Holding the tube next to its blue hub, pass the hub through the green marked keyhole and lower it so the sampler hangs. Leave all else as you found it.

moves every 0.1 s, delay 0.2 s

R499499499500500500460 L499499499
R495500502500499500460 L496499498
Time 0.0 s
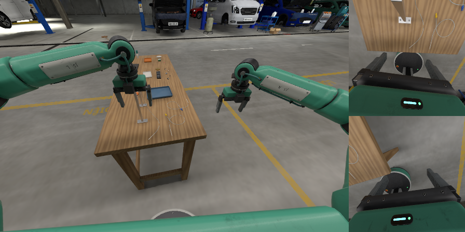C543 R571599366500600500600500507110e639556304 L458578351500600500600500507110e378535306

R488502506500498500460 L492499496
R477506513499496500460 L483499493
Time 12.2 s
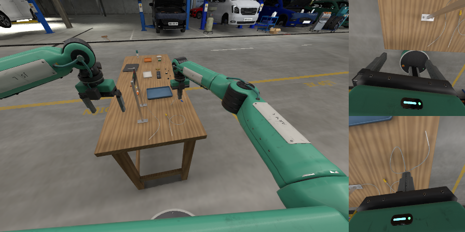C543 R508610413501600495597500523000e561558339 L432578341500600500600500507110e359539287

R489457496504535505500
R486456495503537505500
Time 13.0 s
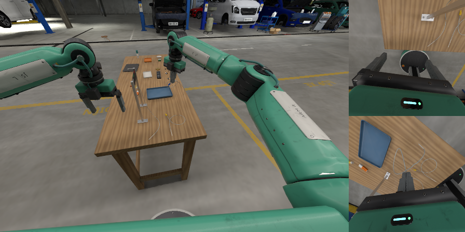C543 R495579410487599507576515437000e564545338 L432578341500600500600500507110e359539287

R464486486498533509500
R465492487498529509500
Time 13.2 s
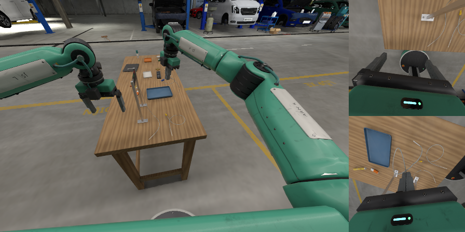C543 R487573407483598511556519419000e562542338 L432578341500600500600500507110e359539287

R473497490499523508500
R482499493499516506500
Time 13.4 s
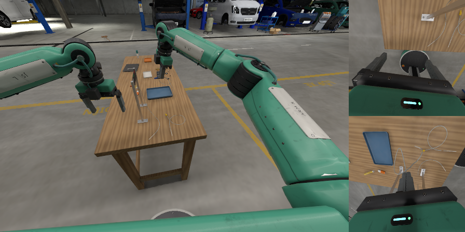C543 R480571404480597514535520408000e560541338 L432578341500600500600500507110e359539287

R492499496500508503500
hold
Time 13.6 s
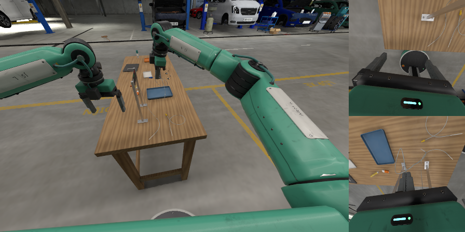C543 R474571403477596516517520404000e558541337 L432578341500600500600500507110e359539287

R502499499500500500500
hold
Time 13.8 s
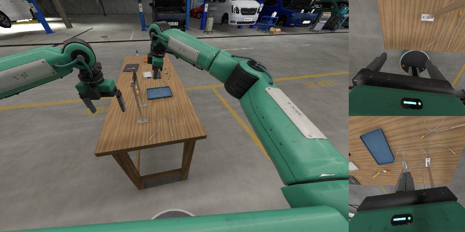C543 R473571402477596517515521403000e557541337 L432578341500600500600500507110e359539287

hold
R501499498
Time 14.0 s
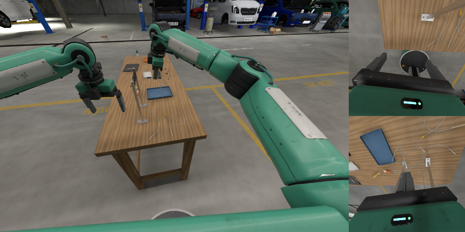C543 R473571402477596517515520403000e557541337 L432578341500600500600500507110e359539287

hold
hold
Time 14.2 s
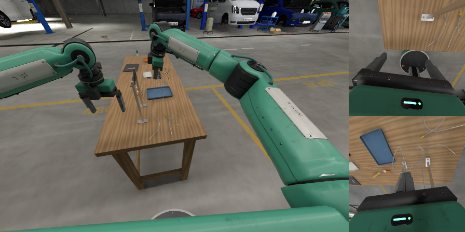C543 R473571402477596517515520403000e557541337 L432578341500600500600500507110e359539287

hold
hold
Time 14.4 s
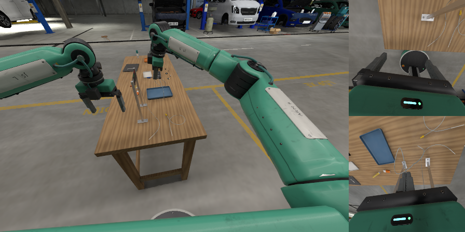C543 R473571402477596517515520403000e557541337 L432578341500600500600500507110e359539287

hold
hold
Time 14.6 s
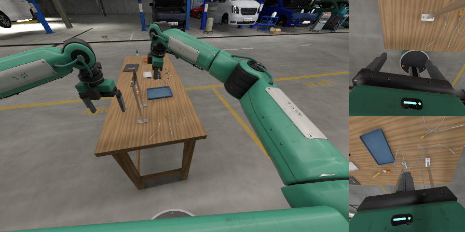C543 R473571402477596517515520403000e557541337 L432578341500600500600500507110e359539287

hold
hold
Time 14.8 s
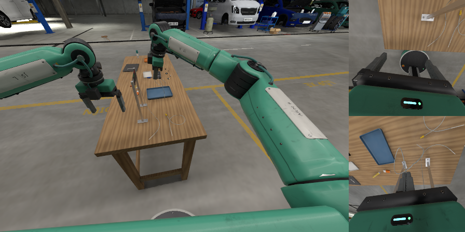C543 R473571402477596517515520403000e557541337 L432578341500600500600500507110e359539287

hold
R496499498500503498500
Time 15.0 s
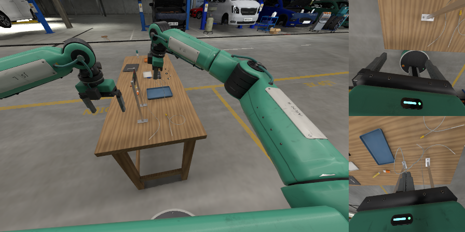C543 R473571402477596517515520403000e557541337 L432578341500600500600500507110e359539287

R490499497500505497500
R483498495501508495500
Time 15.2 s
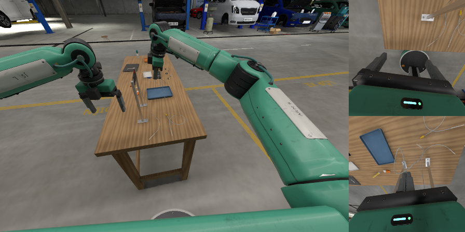C543 R472571402478596517514520403000e556541337 L432578341500600500600500507110e359539287

R480498494501510493500
R479498494500510493500
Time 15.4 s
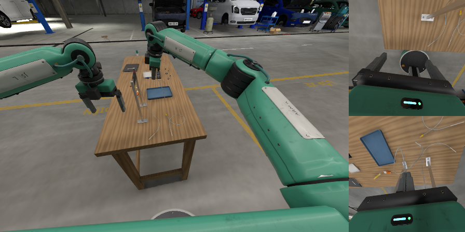C543 R470571402480596517511520403000e554541337 L432578341500600500600500507110e359539287

R481498495500508495500
R485498495
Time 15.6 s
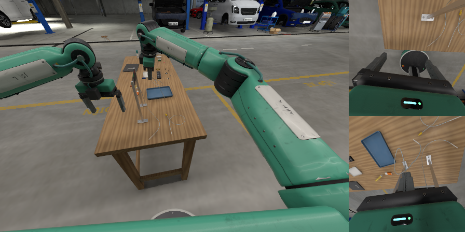C543 R464571401488597519503520402000e543538335 L432578341500600500600500507110e359539287

R491499496
R497499498
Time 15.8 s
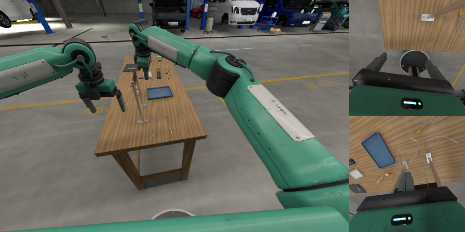C543 R461570400491598520500520402000e538537333 L432578341500600500600500507110e359539287

hold
hold
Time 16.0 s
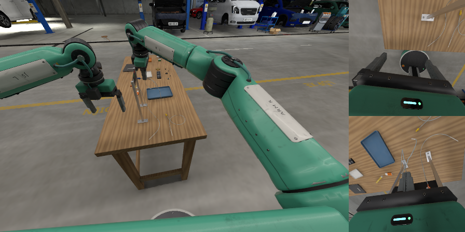C543 R459570400491598520500520402000e537537333 L432578341500600500600500507110e359539287

hold
hold
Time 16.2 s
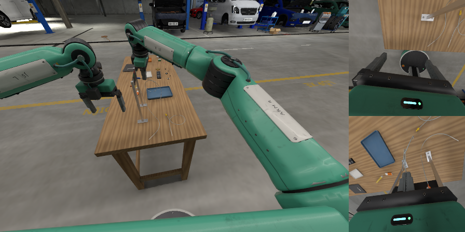C543 R459570400491598520500520402000e537537333 L432578341500600500600500507110e359539287

R501499498
hold
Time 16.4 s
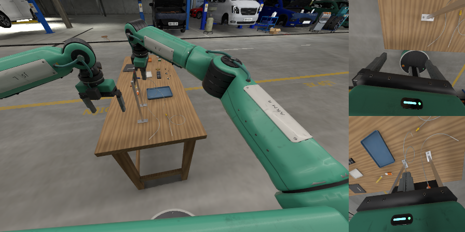C543 R459570400491598520500520402000e537537333 L432578341500600500600500507110e359539287

hold
hold
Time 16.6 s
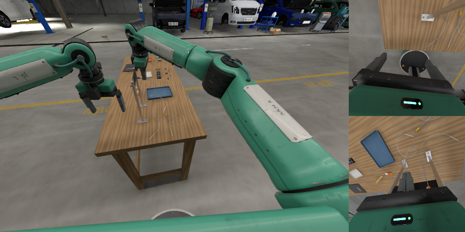C543 R459570400491598520500520402000e537537333 L432578341500600500600500507110e359539287

hold
hold
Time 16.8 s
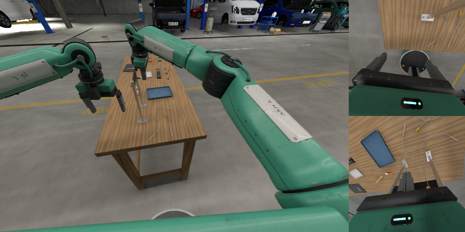C543 R459570400491598520500520402000e537537333 L432578341500600500600500507110e359539287

hold
hold
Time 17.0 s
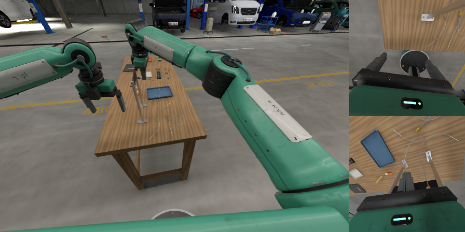C543 R459570400491598520500520402000e537537333 L432578341500600500600500507110e359539287

hold
hold
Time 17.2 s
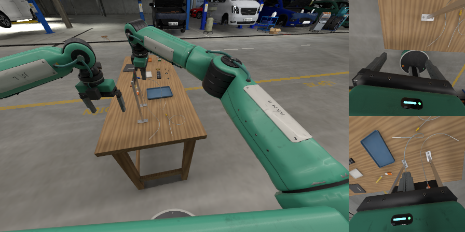C543 R459570400491598520500520402000e537537333 L432578341500600500600500507110e359539287

hold
hold
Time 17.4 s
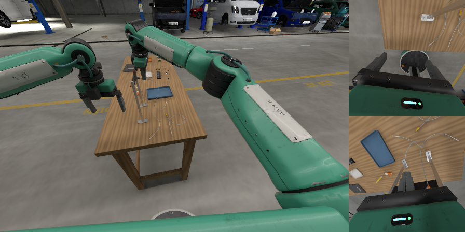C543 R459570400491598520500520402000e537537333 L432578341500600500600500507110e359539287

hold
hold
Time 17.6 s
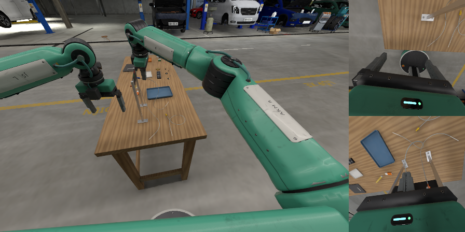C543 R459570400491598520500520402000e537537333 L432578341500600500600500507110e359539287

hold
hold
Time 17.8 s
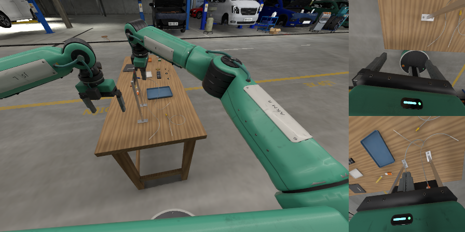C543 R459570400491598520500520402000e537537333 L432578341500600500600500507110e359539287

hold
hold
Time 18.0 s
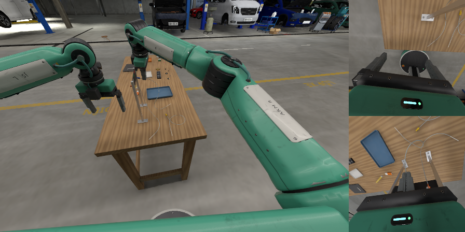C543 R459570400491598520500520402000e537537333 L432578341500600500600500507110e359539287

hold
hold
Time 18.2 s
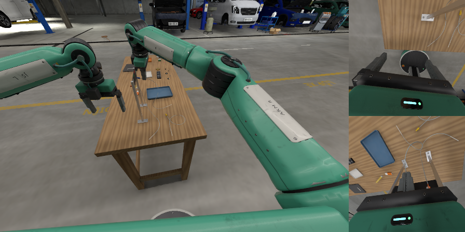C543 R459570400491598520500520402000e537537333 L432578341500600500600500507110e359539287

hold
hold
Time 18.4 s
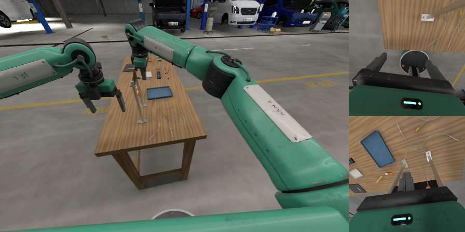C543 R459570400491598520500520402000e537537333 L432578341500600500600500507110e359539287

hold
hold
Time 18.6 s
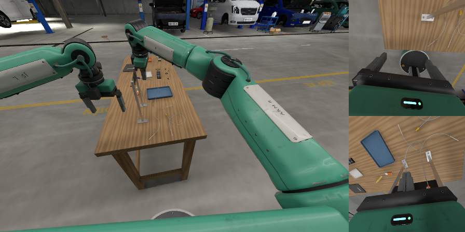C543 R459570400491598520500520402000e537537333 L432578341500600500600500507110e359539287

hold
hold
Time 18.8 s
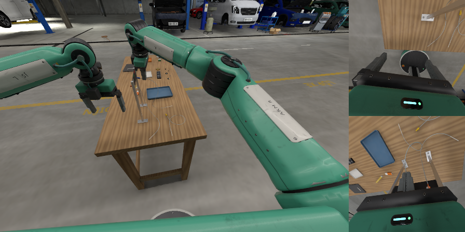C543 R459570400491598520500520402000e537537333 L432578341500600500600500507110e359539287

hold
R500499498501497499500
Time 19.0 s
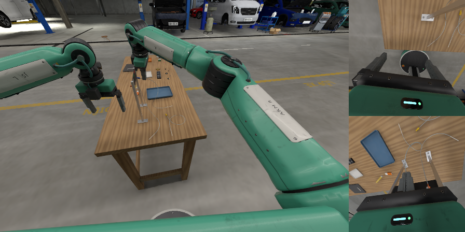C543 R459570400491598520500520402000e537537333 L432578341500600500600500507110e359539287

R498499498502493498500
R495498498502492498500
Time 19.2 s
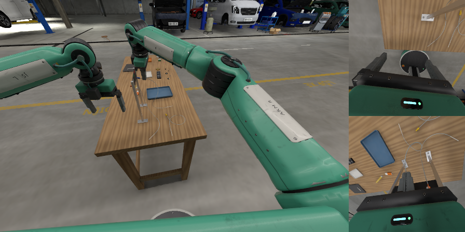C543 R459570400491598520500520402000e537537333 L432578341500600500600500507110e359539287

R495498498501494498500
R496498498
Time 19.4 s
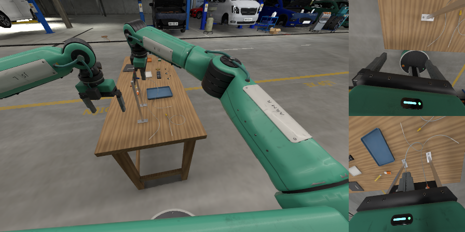C543 R458570399492597521508522403000e535536332 L432578341500600500600500507110e359539287

R497498498
R498498498500499500500
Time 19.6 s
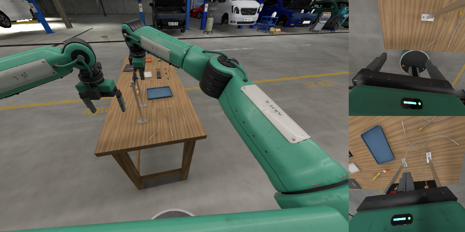C543 R457570399492598521510522403000e534536332 L432578341500600500600500507110e359539287

R500499498
hold
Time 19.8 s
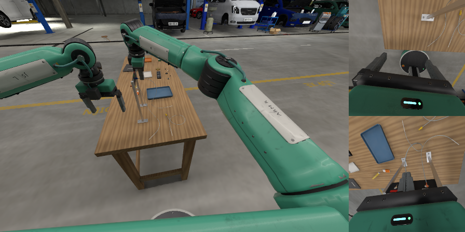C543 R456570399492598521511521403000e532536331 L432578341500600500600500507110e359539287

hold
hold
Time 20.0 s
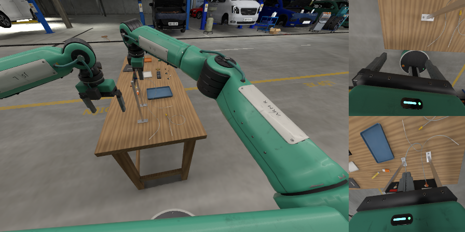C543 R456570399492598521511521403000e532536331 L432578341500600500600500507110e359539287

hold
hold
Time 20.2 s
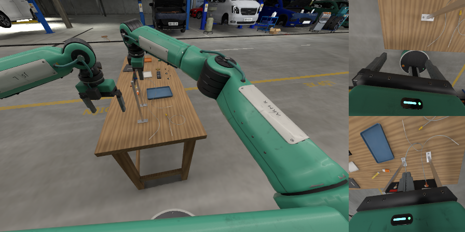C543 R456570399492598521511521403000e532536331 L432578341500600500600500507110e359539287

hold
R499498498
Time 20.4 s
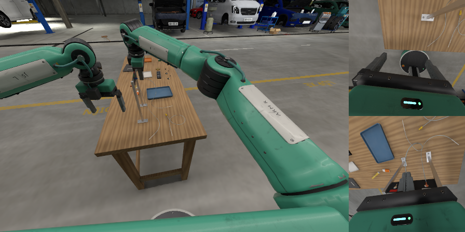C543 R456570399492598521511521403000e532536331 L432578341500600500600500507110e359539287

R497498498
R496498497
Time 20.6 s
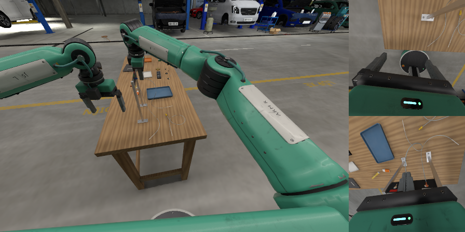C543 R455570399492598521511521403000e532536331 L432578341500600500600500507110e359539287

R496499497
R496498497
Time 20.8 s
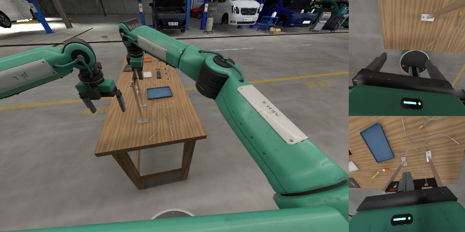C543 R455570399492598521511521403000e531536331 L432578341500600500600500507110e359539287

R496498498
R497498498
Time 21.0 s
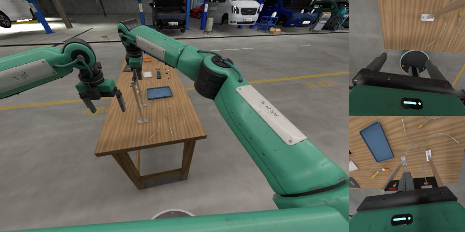C543 R453570399492598521511521403000e529536330 L432578341500600500600500507110e359539287

R497499497
R497499497
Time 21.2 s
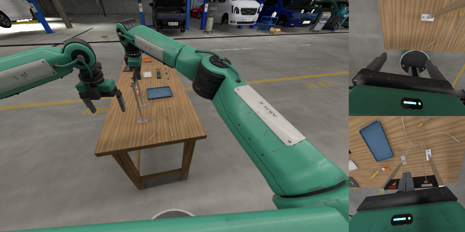C543 R452570399492598521511521403000e528536330 L432578341500600500600500507110e359539287

R498499497
R499501498
